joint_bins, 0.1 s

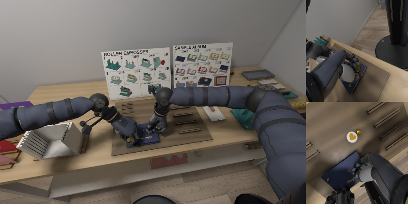R joints 78 36 -94 107 83 -75 144, 446 -49 48, -22 68 -70, 21 -66 -72, 0, tips 16 40 124, 24 50 125, 5 46 123, -9 41 61, -21 40 55. L joints 80 36 -99 101 114 -59 -67, 413 52 48, 0 1 -100, 51 86 0, 23, tips 15 -28 125, 23 -66 125, 7 -67 125, -10 -40 64, -22 -40 58. Torso joints 663. Base. Head -10 46. Camera 129 -14 575, 69 -12 -72, -17 -98 0

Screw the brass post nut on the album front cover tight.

128 128 128 128 128 128 128 0 128 128 128 128 128 128 128 128 128 128 128 128 128 128 128 137 133 114 141 108 151 172 63 128 128 128 128 128 128 128 128 128 128 128 128 128 128 128 129 128 128 128 128 128
